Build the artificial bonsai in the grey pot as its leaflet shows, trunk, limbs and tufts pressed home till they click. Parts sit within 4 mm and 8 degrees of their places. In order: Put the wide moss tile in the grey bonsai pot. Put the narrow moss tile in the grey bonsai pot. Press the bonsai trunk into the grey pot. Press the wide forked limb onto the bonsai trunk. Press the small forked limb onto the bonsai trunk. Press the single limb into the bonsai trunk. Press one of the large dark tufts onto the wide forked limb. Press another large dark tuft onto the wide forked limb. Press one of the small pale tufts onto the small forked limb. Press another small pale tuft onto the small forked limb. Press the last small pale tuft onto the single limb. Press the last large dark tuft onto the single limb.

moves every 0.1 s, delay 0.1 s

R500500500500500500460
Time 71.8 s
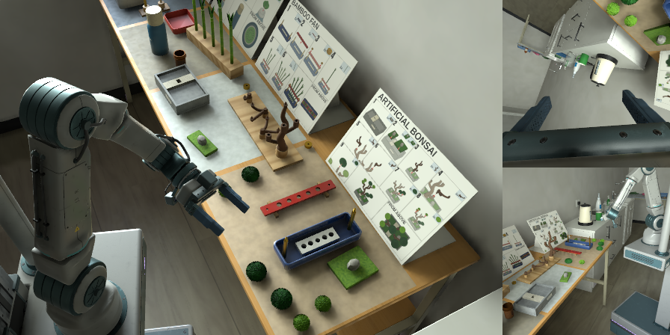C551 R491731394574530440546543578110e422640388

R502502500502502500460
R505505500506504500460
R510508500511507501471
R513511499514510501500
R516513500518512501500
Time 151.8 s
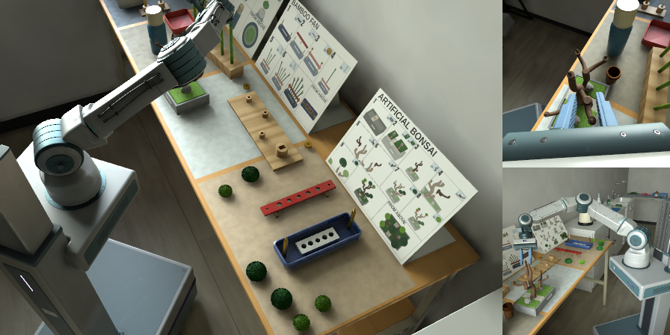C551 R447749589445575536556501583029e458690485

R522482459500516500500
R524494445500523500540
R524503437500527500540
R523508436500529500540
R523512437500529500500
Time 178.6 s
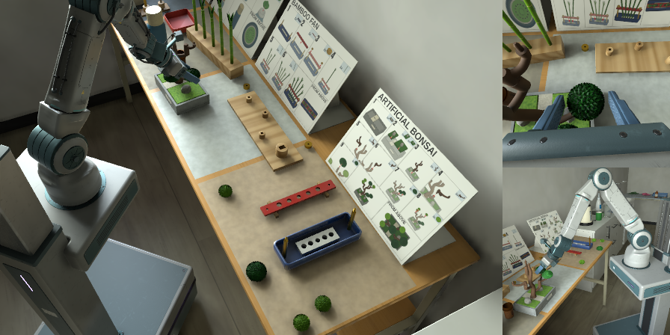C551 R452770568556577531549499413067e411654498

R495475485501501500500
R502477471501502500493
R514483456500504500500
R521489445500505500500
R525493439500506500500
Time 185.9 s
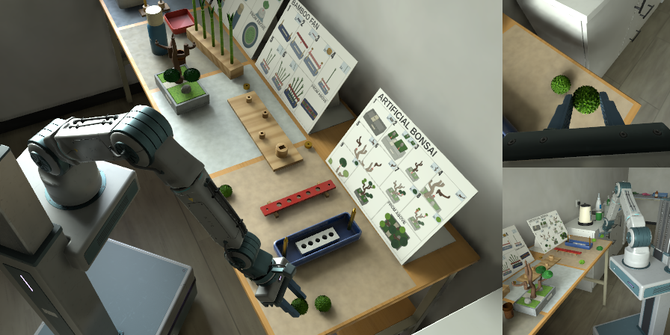C551 R529788371561575474461500408040e445674410

R481454541498494497500
R479451544498494497500
R479451544498494497500
R480451545498493498500
R480451545498493498500
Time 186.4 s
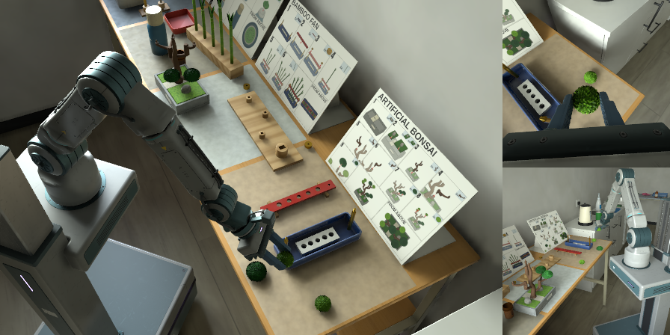C551 R520765392567571478470498404040e431653426

R478453546498493497500
R478455549499492497500
R477458551499491497500
R476461552499490497500
R475465556499489497500
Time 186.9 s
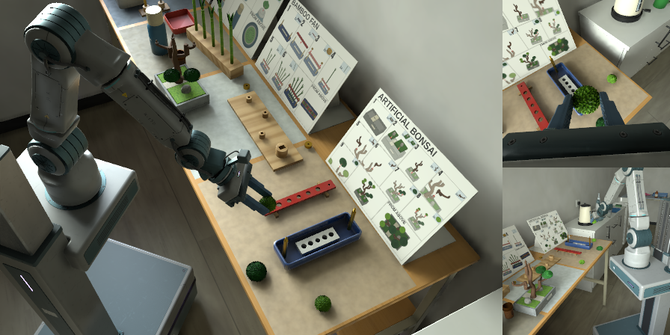C551 R509741417573567485483496401040e406639441

R475469558499488498500
R474473560500487497500
R473478562500486497500
R472482564501485498500
R471486565501485498500e462502504
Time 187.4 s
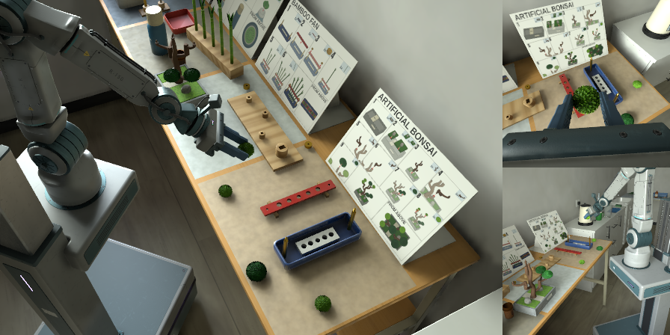C551 R496726447578563500505495400040e380634452

R471489565501484498500e467503500
R470492565500484499500
R470494566500483500500
R470496566501482500500
R469498567501482501500
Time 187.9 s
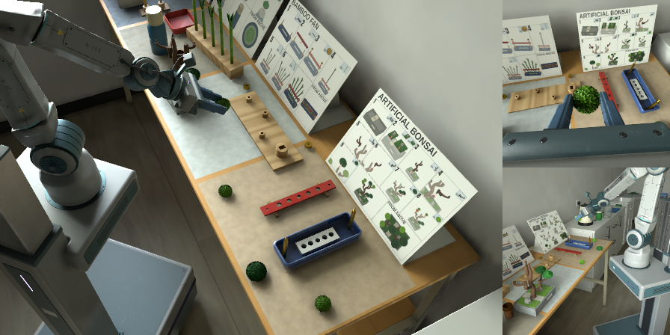C551 R480720480577561522531494405040e364636451

R469500567500482501500
R468503566500482502500
R468505566500482503500
R468506566499482503500
R468507566499482503500
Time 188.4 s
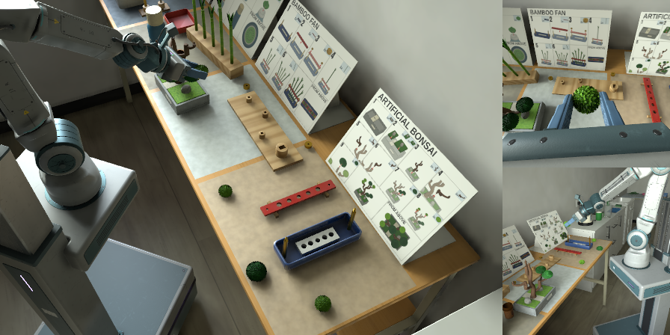C551 R465720514565562544559496419040e365636446

R467508566499483503500
R467507565498484503500
R467507565498485503500
R467507565498486503500
R468507563497487503500
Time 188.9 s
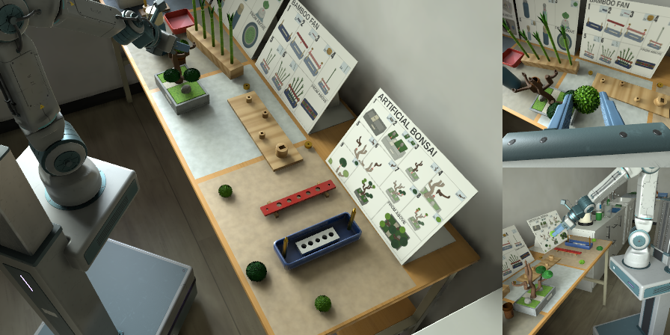C551 R448723547546567558580497440040e378635454

R467506562497487503500
R467506562497488503500e525508537
R468507562496489503500
R467512562496489502500
R470517559497490502500
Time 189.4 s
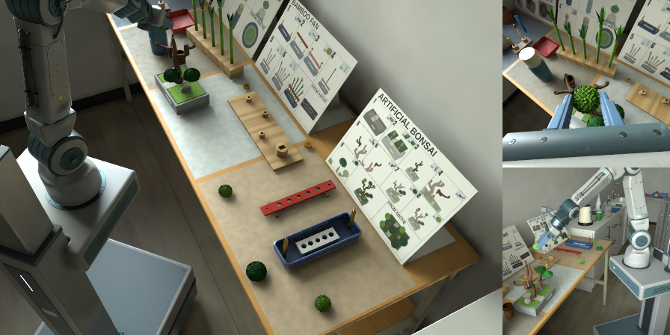C551 R432727580529573562591499459040e393638472

R474528550497491502500
R480538539498493502500
R489543522499496501500
R496541508
R500533500
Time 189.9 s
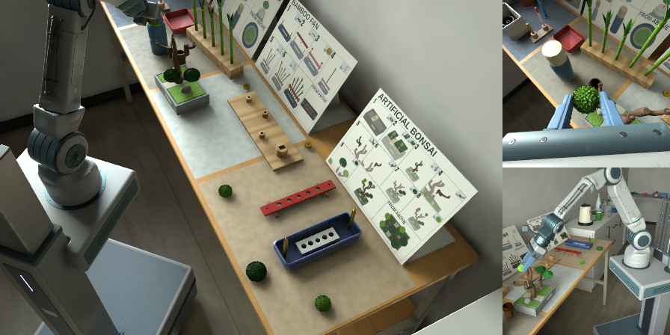C551 R420742603518577561596500472040e400648494

R501525499
R501514499
hold
hold
hold
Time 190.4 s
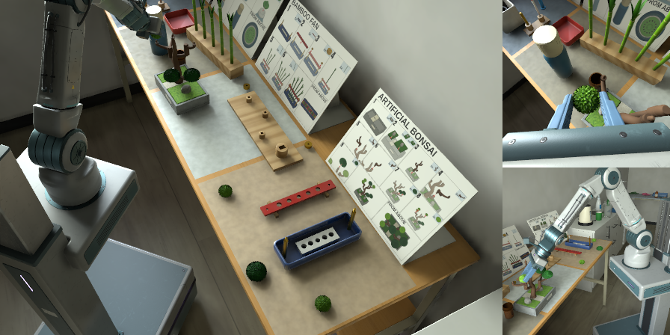C551 R420753603518577562596500472040e396651501

hold
R499502499
R498504499500499500500
R497505499
R498505498
R499505498
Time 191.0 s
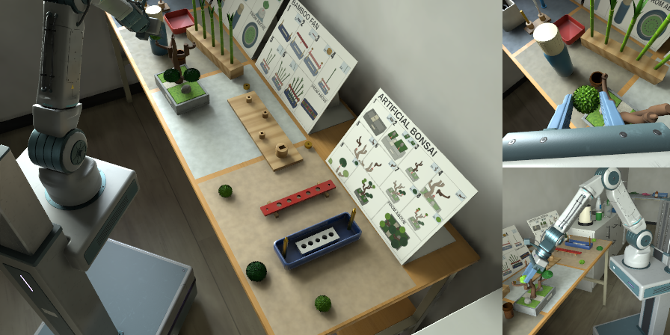C551 R419755603518577562596500472040e395651502

R499505500
R500505501
R500506500
R500506499
R500506500
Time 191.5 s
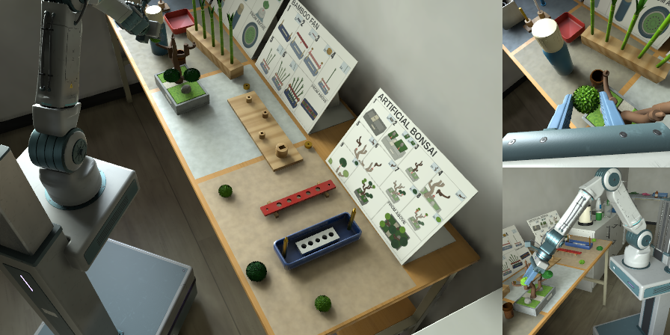C551 R419757603518577562596500472040e392652504

R500505500
R501505500
R500505500
R500506500
R500508500
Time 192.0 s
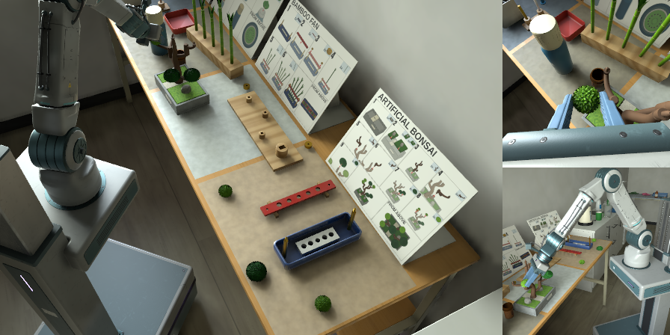C551 R419760603518576562596500473040e390653506

R500511500
R500513500499500500500
R500500501499500500500
hold
hold
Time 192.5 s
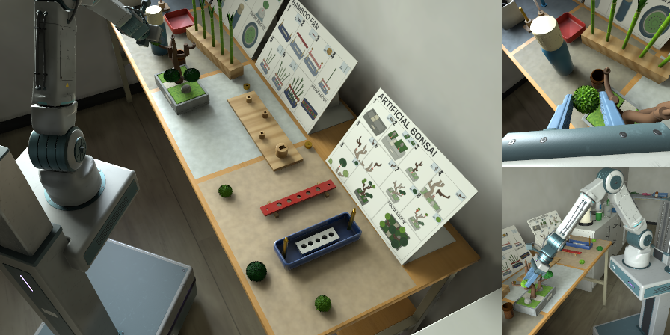C551 R419760603518576563596500472040e388653507

hold
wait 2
R500499500
R500498500
R500497500
hold
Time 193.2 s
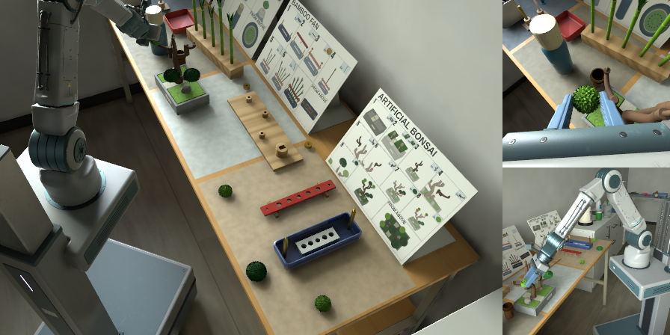C551 R419760603518576562596500472040e390653506

hold
R500500500500500500500
hold
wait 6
R500500500500500500514
hold
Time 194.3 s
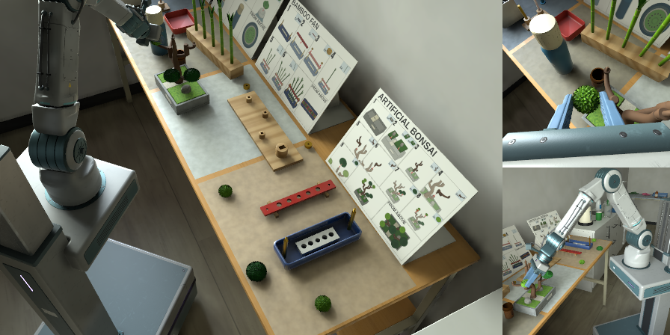C551 R419760603518576562596500472040e390653506

hold
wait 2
R500493497
R499482493500500499506
R499471484
R500467476499501500500
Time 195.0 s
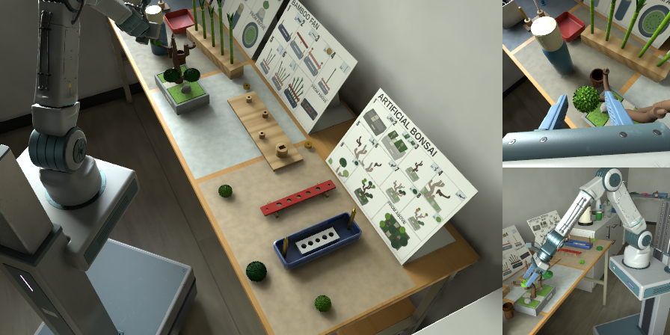C551 R419757602518576562596500472060e391651503

R509473464498504501500
R521488451497506500500
R529502442497508500500
R533509439496509500500
R536511439496511501500
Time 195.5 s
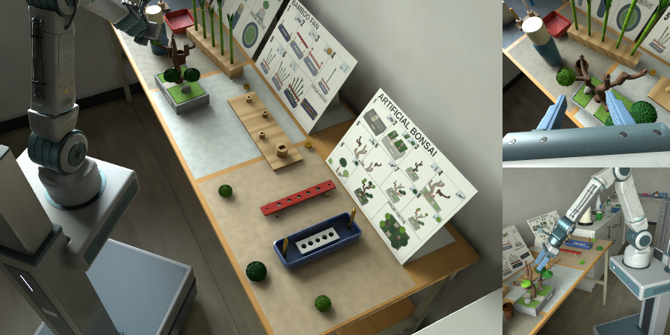C551 R425747581523578558594499465060e393642484

R536510439495511501500
R535508438495512502500
R536505437495513502500
R535504438496514502500
R534503440496514502500
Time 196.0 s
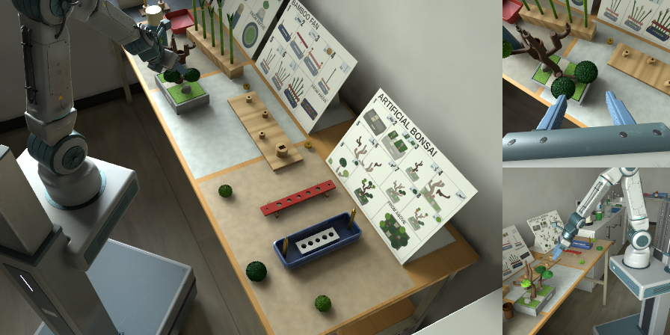C551 R443751549532583546585498447060e394638470

R534502440497514502500
R535500438498516502500
R535500438499516502500
R534499441499516502500
R535499440500516502500
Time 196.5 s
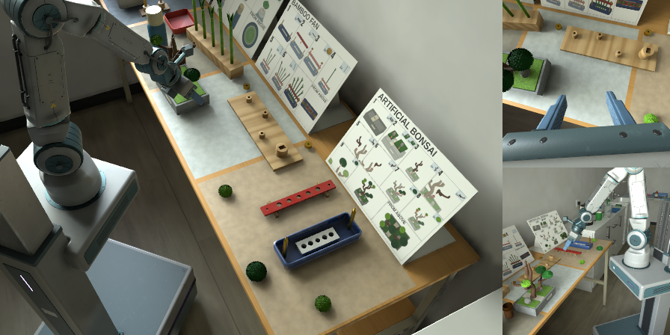C551 R460752517539586534568498427060e394636458

R535499439501517501500
R535499436501518500500
R535499436501517500500e506501489
R535500436502517500500
R535500437502516499500
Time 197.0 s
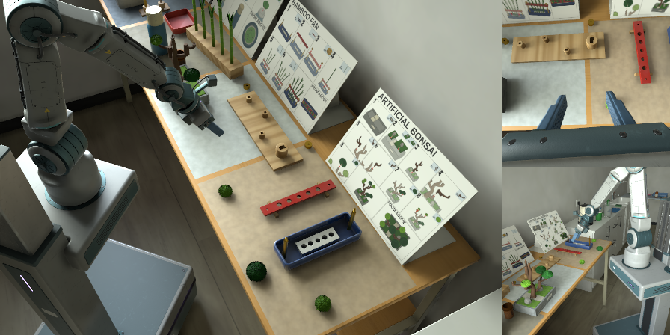C551 R477752486546586523544501410060e395636450

R535501436502516498500
R535502437501515498500
R535504437501514497500
R535506438501512497500
R534508438501512496500
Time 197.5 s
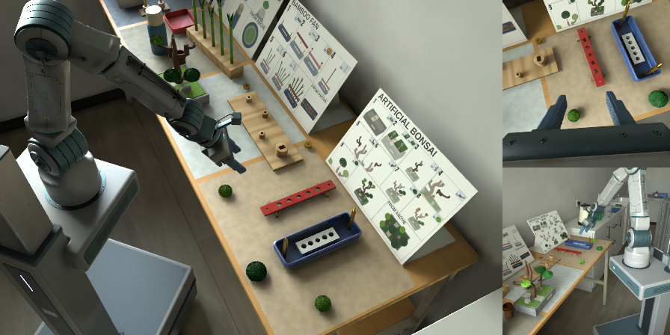C551 R495753454553584513518503402060e405639439

R535509439501511495500
R534511439500510495500
R534513439500509495500
R534516441499508495500
R534519441498508494500
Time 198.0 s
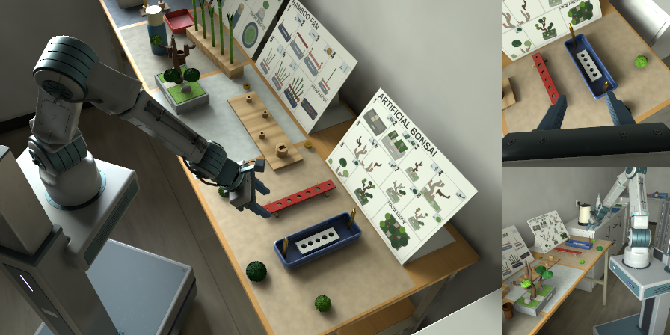C551 R512758421560580503500504400060e416647421

R533522443498507494500
R532526444497506495500
R531530447497505496500
R531534452497504496500
R529536460498504497500
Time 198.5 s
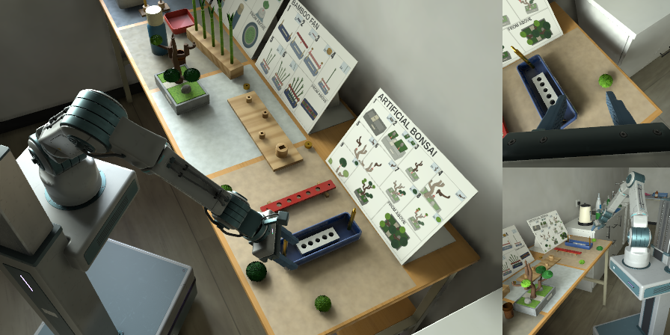C551 R529770391567574493488501401060e429664403

R526536474
R521533488499501498500
R515527496
R510519500
R506509502
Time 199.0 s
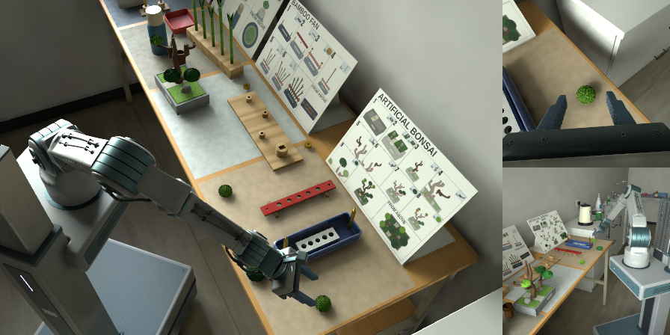C551 R540788378569572489484500401060e439682394

hold
hold
hold
hold
R502507500
R505514500500500501500
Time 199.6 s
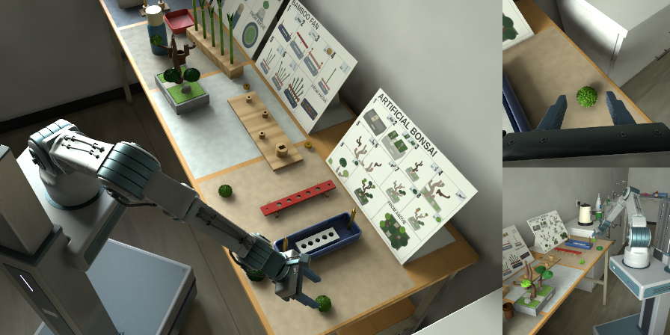C551 R542790378569572489484500401060e441685394

R507521500
R509521499
R508521499
R508517499
R506513499
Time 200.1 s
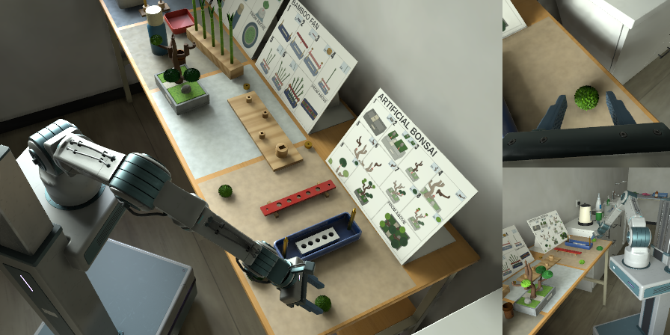C551 R545800378568572489484500401060e446693393

R504509500
R502505500
hold
hold
R500500500500500500460
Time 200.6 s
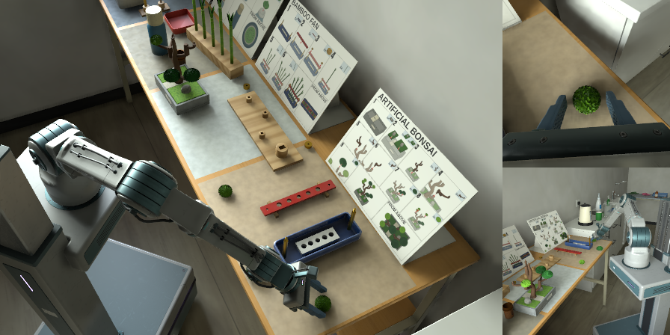C551 R547804378568572489484500401060e448697393

R500500500500500500460
R500500500500500500460
R500499500500500500490
R500498500500500500490
R500492500500500500490
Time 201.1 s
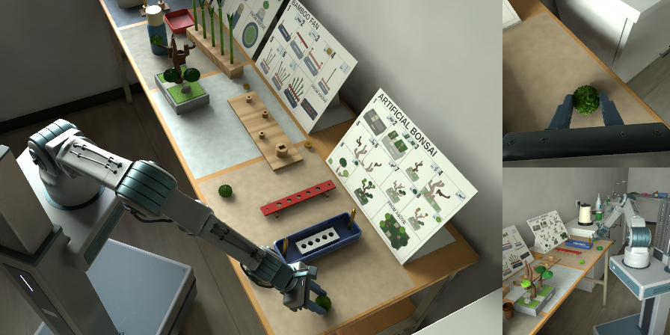C551 R547804378568572489484500401039e448697393

R500486500
R500480500
R500479501
R500485500
R500494500
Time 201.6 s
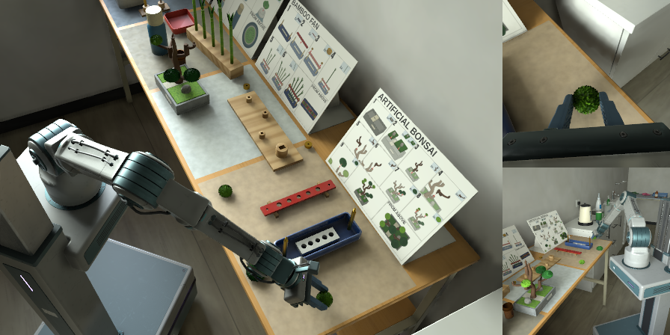C551 R547797378568572489484500401039e446692395

hold
hold
R497488500
R493474501
R490460501
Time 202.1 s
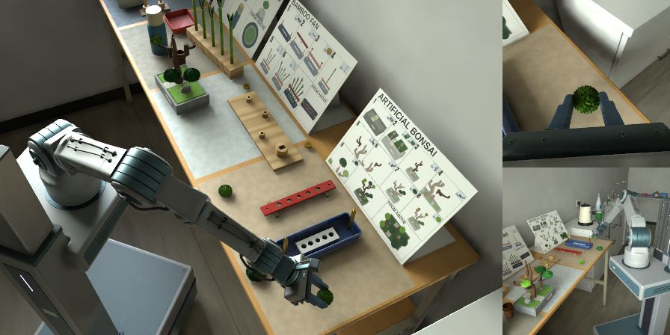C551 R547794378568572489484500401039e446689395

R488453502
R487444503
R484438505
R482436510
R480440518500498500500
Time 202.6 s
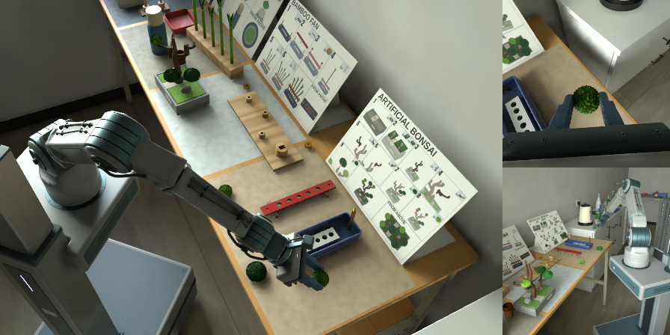C551 R541768379568572489484499401039e435669402

R478446532500497500500
R477454543501496500500
R477464553501494500500
R477474558500493501500
R478482562500493501500
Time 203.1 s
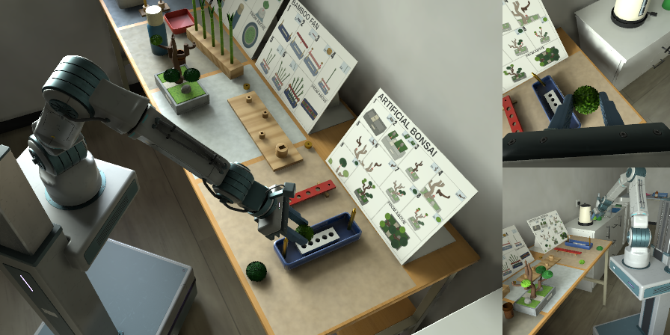C551 R530742397569572493490500400039e418650417

R479487566500493500500
R479490566500493500500
R478491566501493500500
R478491566501493500500
R479491566500493500500
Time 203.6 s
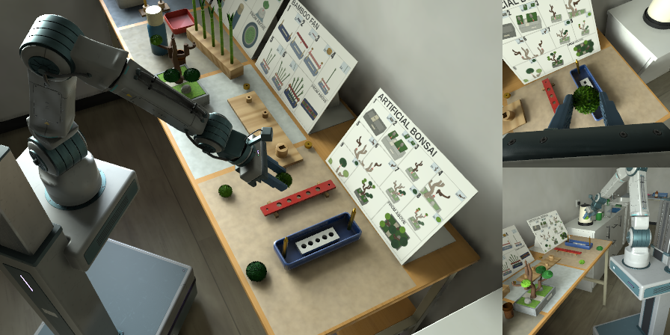C551 R519735430569572501502500400039e407640433

R479491566500492501500
R479491566500493501500
R479491562500493500500
R479491564501493500500
R479491563501493500500
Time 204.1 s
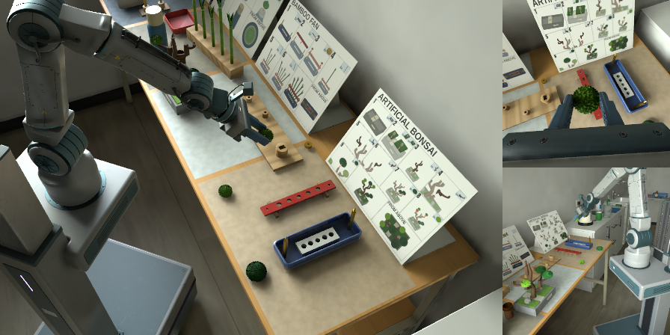C551 R509730463569572510515499401039e397636449

R480491563500493500500
R479491565500493500500
R478491567500494500500
R478492566500494500500
R478492566500493500500
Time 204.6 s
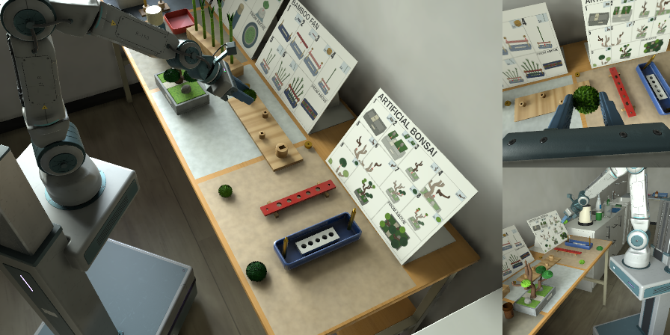C551 R498725496567572518526500403039e391635456

R477492566501493500500
R476493566501493500500e508502511
R475495565501493500500
R474498563500494500500
R470501563500494500500
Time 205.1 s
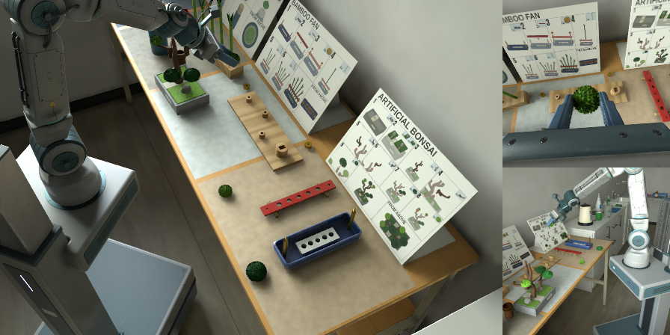C551 R487722530564572526537500407039e393636462

R468504562500495500500
R466507559501496500500
R464510558500497500500
R462513556500497500500
R461515554
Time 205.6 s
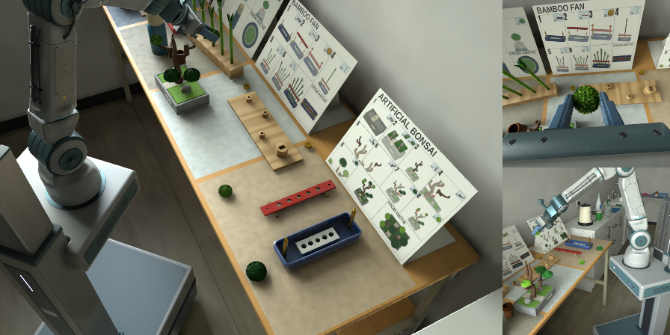C551 R471724561562572531544500410039e399640475

R460517552501498500500
R459519552e505518538
R460520551
R460521551500499500500
R460522549500498500500
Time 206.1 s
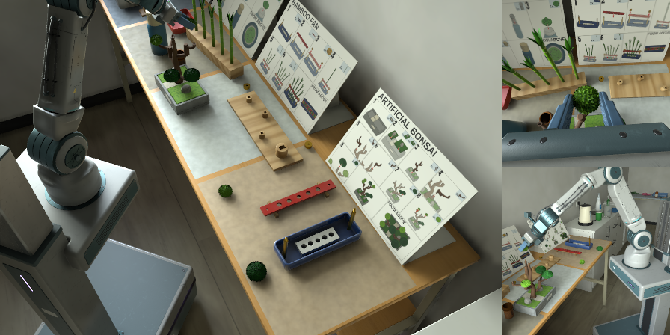C551 R451733589561572532546500411039e401648494

R462524546
R470526537
R478528528
R487527516501499500500
R495524506
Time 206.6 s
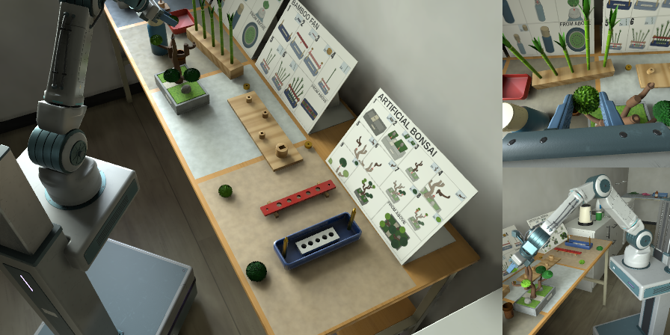C551 R434747611561573533548500412039e398662514

R499515500500499500500
R500506499
hold
hold
R501500500
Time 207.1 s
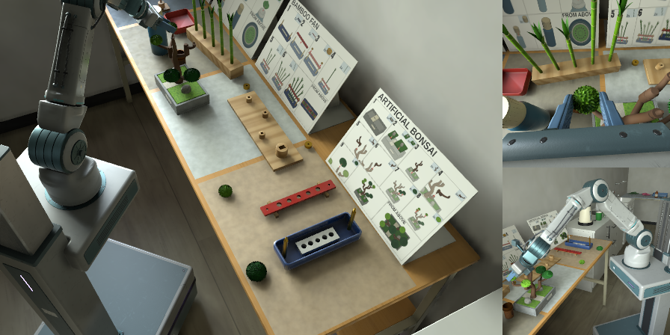C551 R432753612560572534549500413039e397665517

R501502500
R501504500
R501505500500501499500
R501506500
R501506500
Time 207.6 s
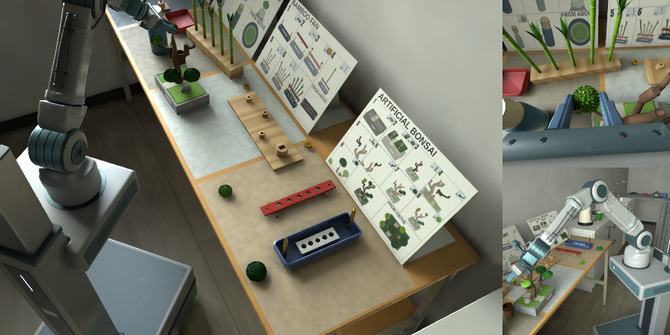C551 R433755612561572533548500412039e397665518

R500506500
R500505500
R500505500
R500505500
R500506500e504503502
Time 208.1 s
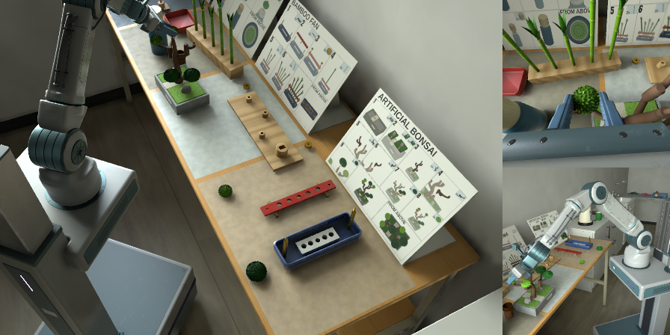C551 R433758612561572533548500412039e397667519

R500506500
R501506500
R500505500
R500507500
R500509500
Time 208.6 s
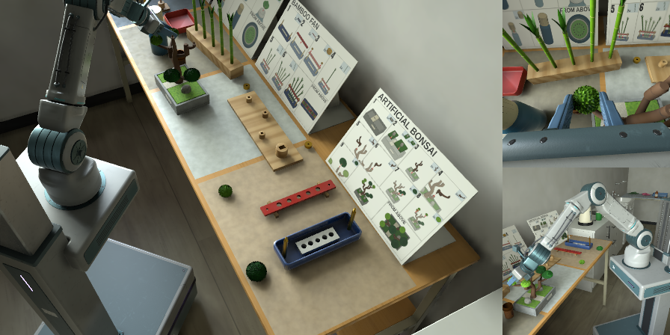C551 R433760612562571533548500412039e398668520

R500511499
R500514499
R500501501500500500500
R500501500499500501500
hold
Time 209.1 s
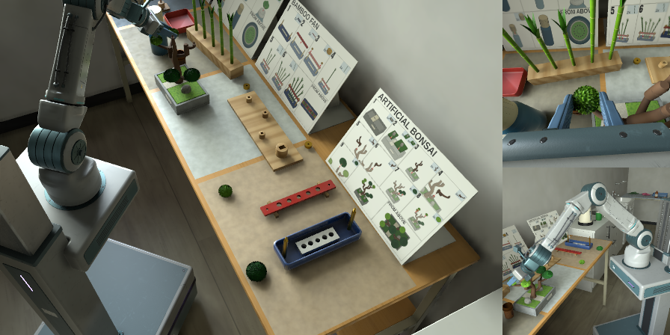C551 R433760612562570534548500412039e397668521

hold
R501501500500500501500
hold
hold
R500499500500500501500
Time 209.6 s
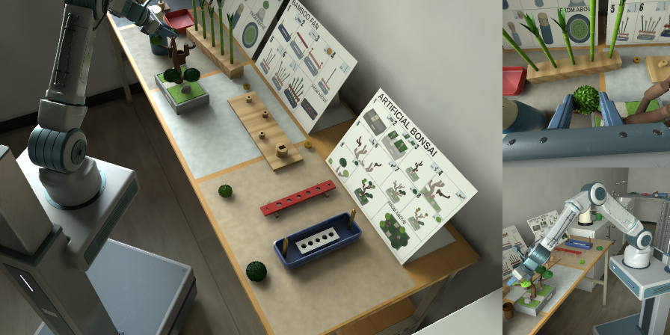C551 R433760612562571533548500412039e398668520

R500498500
R500497500
hold
hold
R500500500500500500500
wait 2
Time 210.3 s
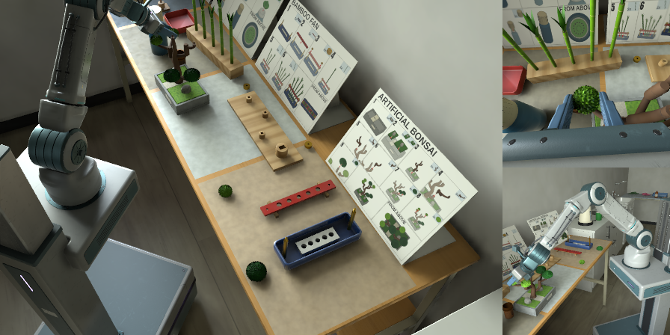C551 R433760612561572533548500412039e398668520

hold
R500500499500500500514
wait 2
R500500500
R499496499
R495486497
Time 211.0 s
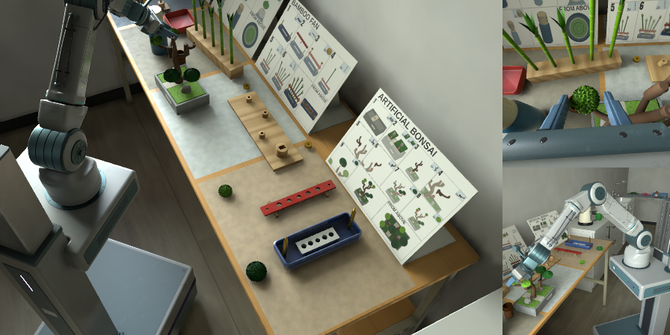C551 R433760612561572533548500412053e398668520

R491475494
R486466492
R486462486501500501507
R488461476501499505500
R496468464501499510500
